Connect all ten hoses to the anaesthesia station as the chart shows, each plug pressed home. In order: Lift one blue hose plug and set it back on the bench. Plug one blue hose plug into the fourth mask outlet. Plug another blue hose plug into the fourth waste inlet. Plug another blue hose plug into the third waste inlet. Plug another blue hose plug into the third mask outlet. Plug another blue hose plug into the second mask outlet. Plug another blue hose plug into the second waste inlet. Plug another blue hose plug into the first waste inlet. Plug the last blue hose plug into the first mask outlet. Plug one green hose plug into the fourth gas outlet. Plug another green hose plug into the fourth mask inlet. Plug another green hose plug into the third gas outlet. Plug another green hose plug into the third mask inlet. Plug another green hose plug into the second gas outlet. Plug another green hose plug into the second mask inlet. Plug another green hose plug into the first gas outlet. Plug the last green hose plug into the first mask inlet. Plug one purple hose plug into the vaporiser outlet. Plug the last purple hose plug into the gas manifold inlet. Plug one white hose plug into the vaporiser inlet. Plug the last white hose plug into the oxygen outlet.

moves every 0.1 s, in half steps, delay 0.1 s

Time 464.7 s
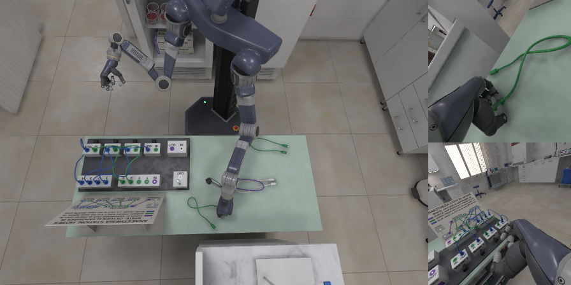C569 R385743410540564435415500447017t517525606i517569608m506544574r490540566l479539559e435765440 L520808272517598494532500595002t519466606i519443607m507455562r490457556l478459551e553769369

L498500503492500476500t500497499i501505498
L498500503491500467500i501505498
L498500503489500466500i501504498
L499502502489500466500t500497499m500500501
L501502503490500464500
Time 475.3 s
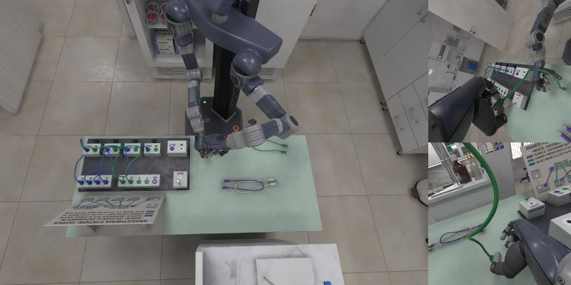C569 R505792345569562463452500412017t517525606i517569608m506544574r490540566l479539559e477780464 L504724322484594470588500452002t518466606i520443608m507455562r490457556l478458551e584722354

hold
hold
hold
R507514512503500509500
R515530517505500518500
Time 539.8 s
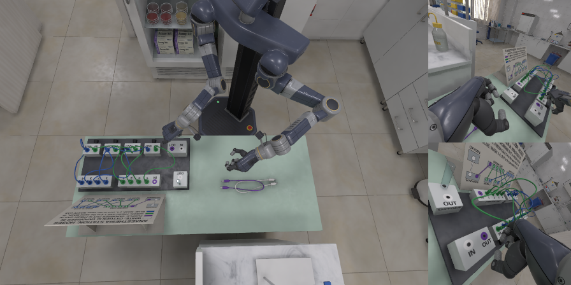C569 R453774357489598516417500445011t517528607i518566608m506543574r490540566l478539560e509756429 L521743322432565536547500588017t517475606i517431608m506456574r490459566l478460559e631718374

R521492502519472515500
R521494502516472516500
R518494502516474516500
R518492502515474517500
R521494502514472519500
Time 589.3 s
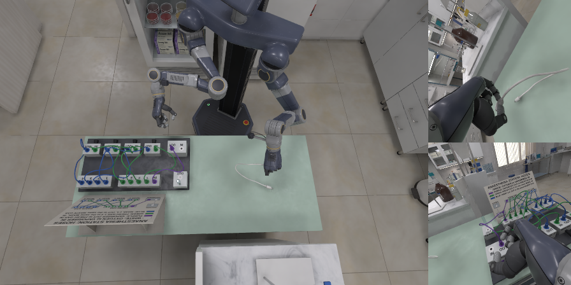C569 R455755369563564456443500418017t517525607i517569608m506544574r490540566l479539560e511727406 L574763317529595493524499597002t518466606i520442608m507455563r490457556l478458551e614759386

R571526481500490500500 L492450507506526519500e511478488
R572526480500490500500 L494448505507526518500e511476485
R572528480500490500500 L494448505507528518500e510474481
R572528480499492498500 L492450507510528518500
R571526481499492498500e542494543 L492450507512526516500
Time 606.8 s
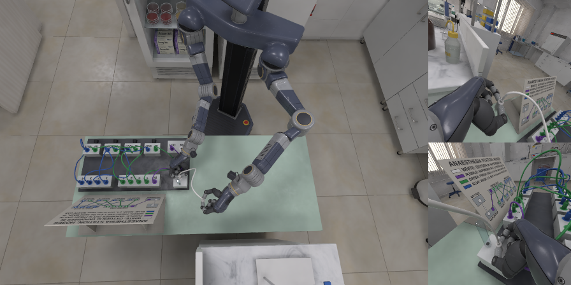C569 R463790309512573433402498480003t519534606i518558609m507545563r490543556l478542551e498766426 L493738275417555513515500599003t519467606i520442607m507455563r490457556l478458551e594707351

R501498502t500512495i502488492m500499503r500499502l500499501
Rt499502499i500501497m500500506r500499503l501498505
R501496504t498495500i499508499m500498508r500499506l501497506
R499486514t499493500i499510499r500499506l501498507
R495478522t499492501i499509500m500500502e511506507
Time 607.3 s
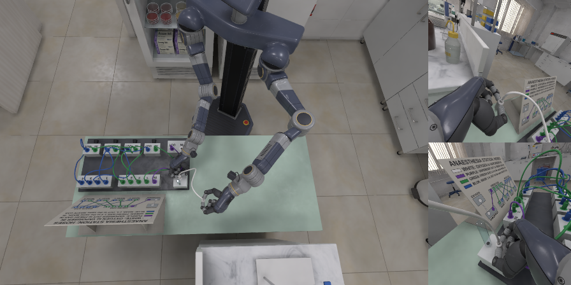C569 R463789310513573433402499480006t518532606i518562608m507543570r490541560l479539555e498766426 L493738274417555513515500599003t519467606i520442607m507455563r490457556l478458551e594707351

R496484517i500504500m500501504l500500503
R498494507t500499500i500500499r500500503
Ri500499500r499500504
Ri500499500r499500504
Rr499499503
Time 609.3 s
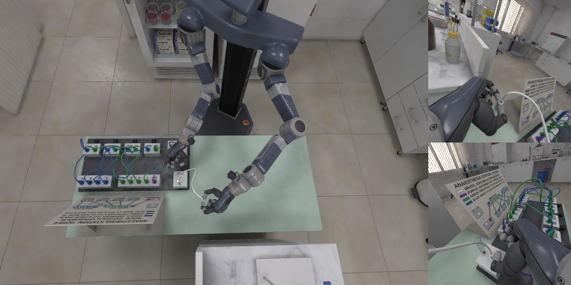C569 R462772318514573433402499478014t517527606i517567608m507544575r490540566l479539559e502767428 L493738274417555513515500599003t519467606i520442607m507455563r490457556l478458551e592723351

Le473548505
Le470544505
Le466542506
Le463538506
Le461536507
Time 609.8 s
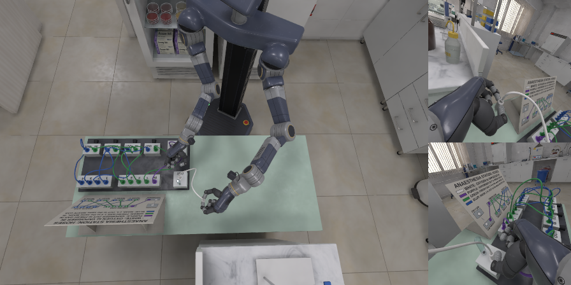C569 R462771318514573433402499478014t517527606i517567608m507544575r490540566l479539559e502767428 L493738274417555513515500599003t519467606i520442607m507455563r490457556l478458551e585736353

Le458532507
Lt502493498i500507496e457530508
Le454526508
Le454522508
R498468504500498500500 L491504521
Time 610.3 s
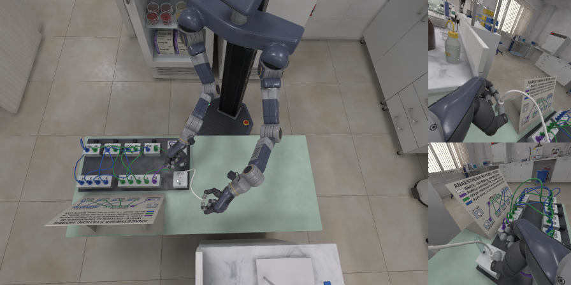C569 R462771318514573433402499478014t517527606i517567608m507544575r490540566l479539559e502767428 L493738274417555513515500599003t520467607i518442607m507455563r490457556l478458551e574745356

R498428504497496500500 L481512545499500498500e489534520
R492408515497492500500 L471518567
R482410528499488498500 L462524585500500497500
R468428546499484498500 L457528595t500493496
R457450563496480498500 L457530597500500497500t500491495i502509495
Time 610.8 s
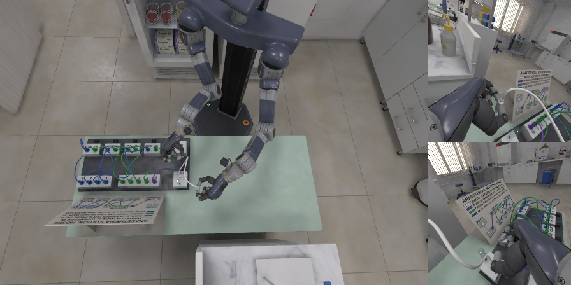C569 R459752322519572434404499471014t517527606i517567608m507544575r490540566l479539559e503762423 L486743290418556512515500599003t520467607i518442607m507455563r490457556l478458551e571757363

R448468574496478498500 L457530595499502496500t500490495
R444482579496478498500 L457530595t500491496
R446492581496478498500 L457530595500500497500t500493497i501507496e494536542
R446494581497478497500 L459530596500500497500e493532541
R446492581497478497500 L460530595500502497500
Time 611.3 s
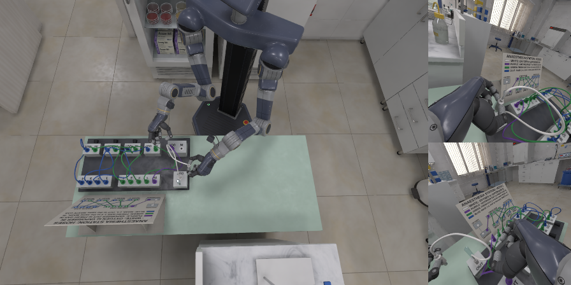C569 R446746343534569436412499452014t517527606i517567608m507544575r490540566l479539559e495766424 L475752316420558512514500599003t520466607i519442608m507455563r490457556l478458551e569769376

R444492579497478497500 L459532593500502497500
R444494579497478497500e452492478 L459534593500500497500
R444492579496478495500 L460538592500500497500
R447492580496478495500 L466552577
R447492580497480497500 L474570559499502498500
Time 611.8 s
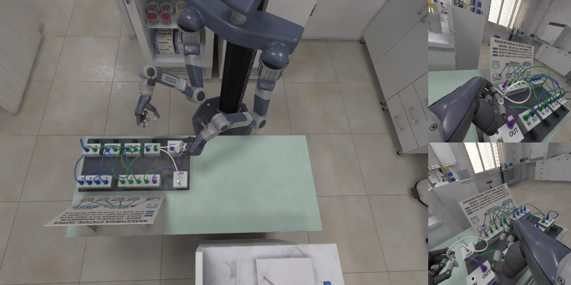C569 R431744365548566443424500435014t517527606i517567608m507544575r490540566l479539559e482765420 L464762342421560512515500599003t520467607i518442607m507455563r490457556l478458551e566778389

R454494566499482498500 L486570536
R467494547499486498500e429506516 L496556514
R484496527e446522533 L501534504
R496502511502498499500e476516521 L501512502
hold
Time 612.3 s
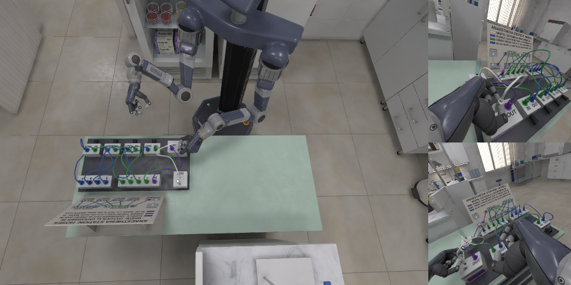C569 R422743379556565448432500427014t517527606i517567608m507544575r490540566l479539559e464765421 L461777348422561512515500599003t520467607i518442607m507455563r490457556l478458551e568782401

hold
hold
Lt499493497
hold
R503498500 L503500500
hold
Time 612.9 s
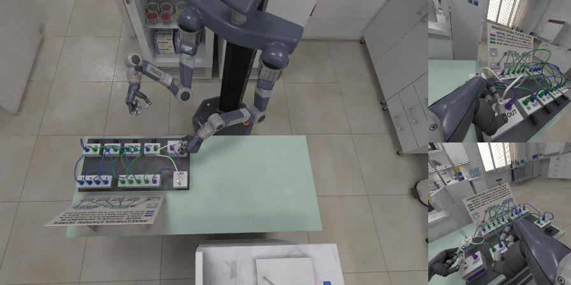C569 R422743379556565448432500427014t517527606i517567608m507544575r490540566l479539559e463766421 L461777348422561512515500599003t519466607i518442608m507455563r490457556l478458551e568782401

hold
L506506500498498504500
L507514499497498505500
L504514499
L503510500
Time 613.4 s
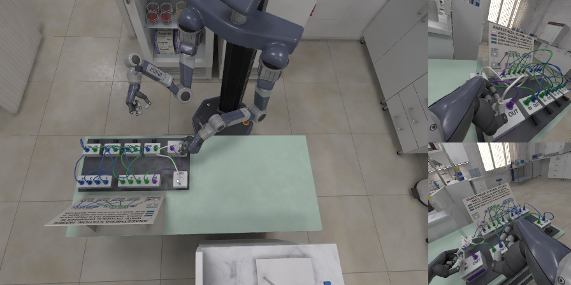C569 R422743379556565448432500427014t517527606i517567608m507544575r490540566l479539559e463766421 L462778348420559511515501599003t519466607i518442608m507455563r490457556l478458551e569783404

L501510502
L501510502
hold
Lt499492496i502508495
Lt499491495i502510494
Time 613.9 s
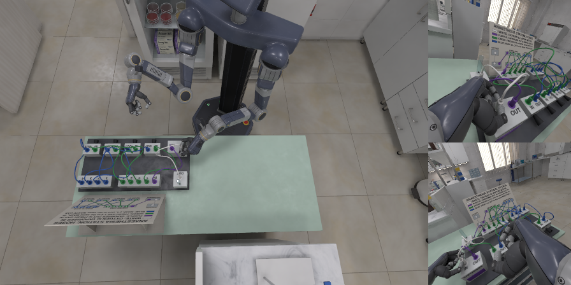C569 R422743379556565448432500427014t517527606i517567608m507544575r490540566l479539559e463766421 L462781347420559511515502599003t519466607i518442608m507455563r490457556l478458551e569783405

Lt499489494i502511493
Lt500487493i502513492
Lt500486493i503514492
Lt500486492
L500500500498500489500t500488494i500511493
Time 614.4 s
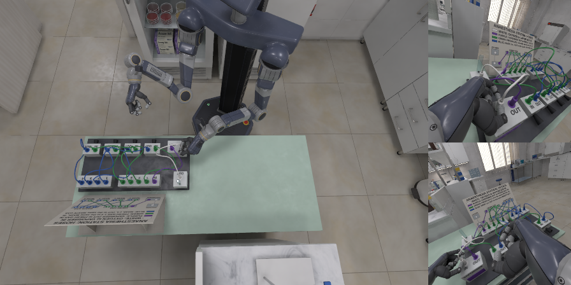C569 R422743379556565448432500427014t517527606i517567608m507544575r490540566l479539559e463766421 L462781348420559511515502599002t519466606i521442608m507455563r490457556l478458551e569783405

L500504500497500479500t500490495i501510494
L501506502498498476500t500491495
L504506499496498477500t499492496i497508495
Li500508495
R504498502 L501504502499500496500t500493497i502508496
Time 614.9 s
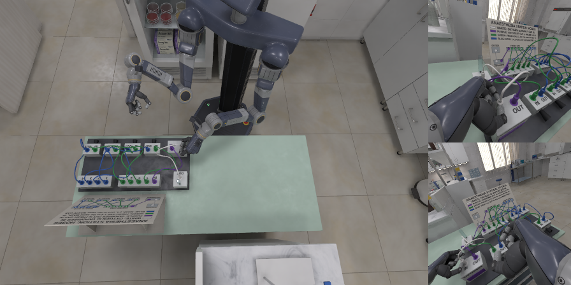C569 R422743379556565448432500427014t517527606i517567608m507544575r490540566l479539559e463766421 L463782347431572508514502599003t518466606i518442608m507455563r490457556l478458551e566782399

hold
Lt500494497i502507496
Lt499494497i501507496
hold
L501502502t499491496i501509495r500500501
L503500503t500485492i502514491m500500501
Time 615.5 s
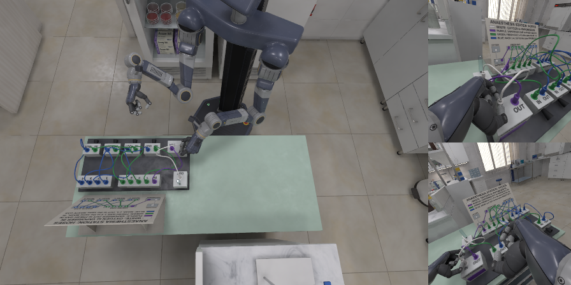C569 R423743379556565448432500427014t517527606i517567608m507544575r490540566l479539559e464766421 L463782347432573508514502599003t519466606i519442607m507455563r490457556l478458551e566781398

L501502504t501483491i503516490e505498493
L501510504t501482491i503517490e506498498
L501520502m500500499r500499499e504502507
L501526504
L501526504
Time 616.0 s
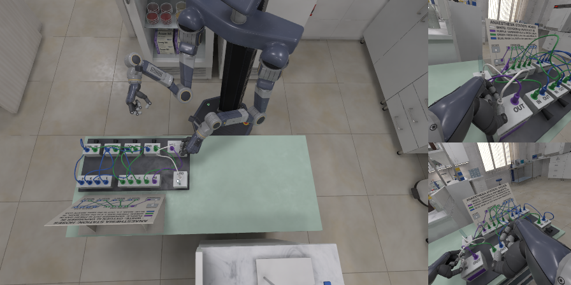C569 R423742379556565448432500427014t517527606i517567608m507544575r490540566l479539559e464766421 L463783347432573507514503599003t519466606i518442607m507455564r490457556l478458551e567781398

R500500500 L500522503
L500522503503500497500
L501514504
L501506504
hold
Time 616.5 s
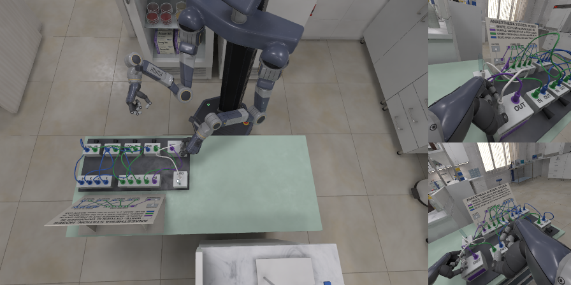C569 R423743379556565448432500427014t517527606i517567608m507544575r490540566l479539559e464766421 L463784348432573507514503599002t520466606i518442607m507455563r490457556l478458551e567782399

hold
L500502503t499484491i503516491
L500500503t500493496i502508496
Lt500501500i500500499
L501498504t500502500i499498500
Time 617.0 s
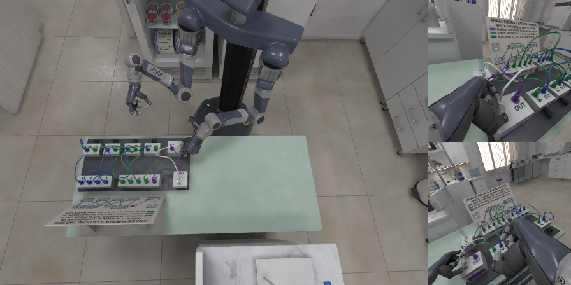C569 R423743379556565448432500427014t517527606i517567608m507544575r490540566l479539559e463766421 L463784348433574508514502599002t520466606i519442608m507455563r490457556l478458551e567782398

L510488502t500504502i499497500
L518480500t500505501i499496500
L516484500t499506501i499493500m500501504r500501502l500501501
Lt498504500i499494500m500501506r500502506l501502505
Lt498502499r500501504l500501503
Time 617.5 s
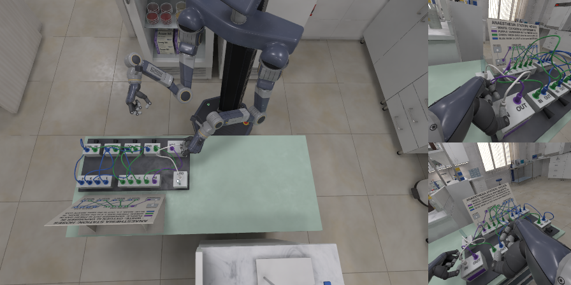C569 R423742379556565448432500427014t517527606i517567608m507544575r490540566l479539559e463766421 L465781348433573508514502599012t520472608i517435608m507456564r490457557l478458552e568782399

Lt498500499i500499500m500500506r500502506l501502505
L503494500m499500506r500501505l500500503
L518478500
L534458497l500500502
L539434493501502502500m500500501r500500501l501501502
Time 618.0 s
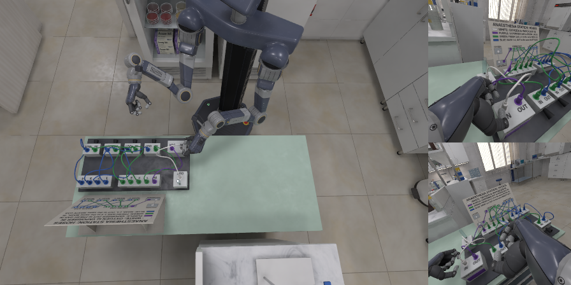C569 R423743379556565448432500427014t517527606i517567608m507544575r490540566l479539559e463766421 L468778347432573508514502599013t518473607i517433608m506457573r490459565l478460558e568782399

L538416492
L536408490500502503500
L532406488501504504500e496472437
L535406488501504504500e500466432
L542410485501504504500
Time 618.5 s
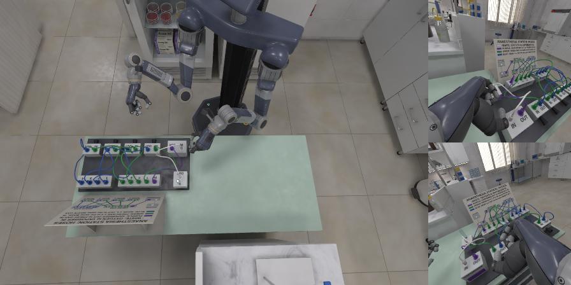C569 R423743379556565448432500427014t517527606i517567608m507544575r490540566l479539559e463766421 L477754344430571510516501599013t518473607i517433608m506457574r490459566l479461559e567777388

L557424480501504504500
L572442473501504504500
L583464468501504504500
L592482466502504506500
L593494465
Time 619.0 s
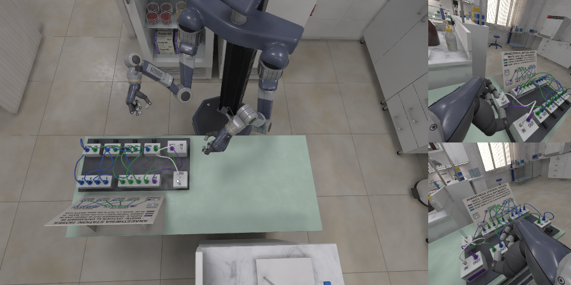C569 R423743379556565448432500427014t517527606i517567608m507544575r490540566l479539559e463766421 L496739337428568513519501598013t518473607i517433608m506457574r490459566l479461559e571771378

L593502465503502503500
L592512466503504503500e538506520
L588518467501504504500e535508523
L570520474
L545518485501500502500
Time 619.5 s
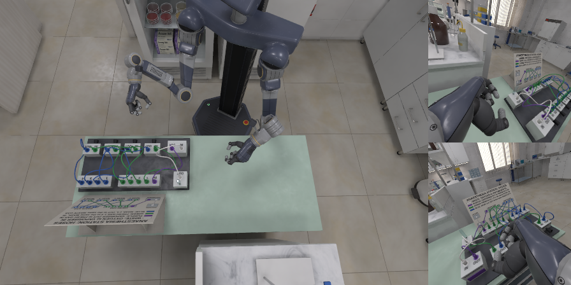C569 R423743379556565448432500427014t517527606i517567608m507544575r490540566l479539559e464765421 L521741327426565517522500598013t518473607i517433608m506457574r490459566l479461559e581773383

L520508493
L506502498500500500500
hold
hold
L500498503
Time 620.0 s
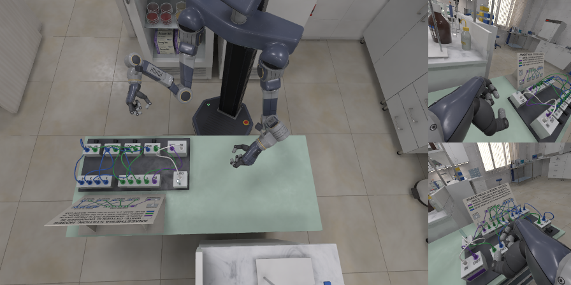C569 R423743379556565448432500427014t517527606i517567608m507544575r490540566l479539559e464766421 L525743325425564517522500597013t518473607i517433608m506457574r490459566l479461559e583774385

hold
hold
hold
hold
hold
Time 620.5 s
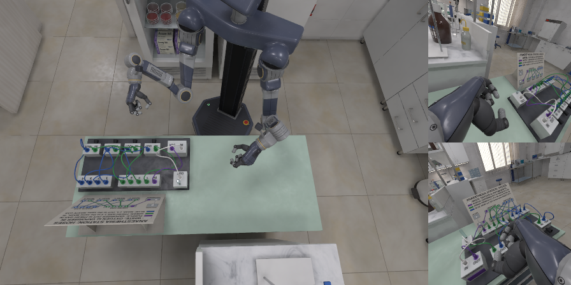C569 R423743379556565448432500427014t517527606i517567608m507544575r490540566l479539559e464766421 L525743325425564517522500597013t518473607i517433608m506457574r490459566l479461559e583774385

done
